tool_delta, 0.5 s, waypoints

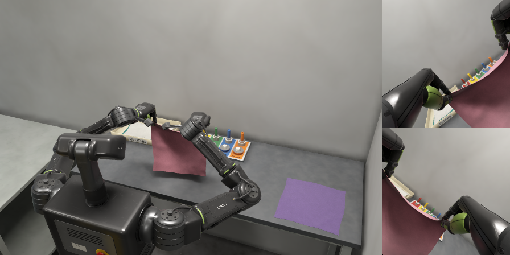R -13 892 1261, 9 90 43, 19 -44 88, 0, tips 16 41 125, 17 53 126, 7 45 63, -10 43 56, -22 42 51. L -200 892 1335, 21 90 39, -42 45 -79, 0, tips 14 -36 124, 17 -47 124, 7 -45 63, -10 -43 56, -22 -42 51. Base. Camera 1172, -3 57 82, 100 5 0

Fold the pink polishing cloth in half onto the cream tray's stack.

R500514482503500500500t501517494i502482493m500500500r499500500l500500500 L500487483497500500500t502485495i503514493m500500500r500500500l500500500 B500500500
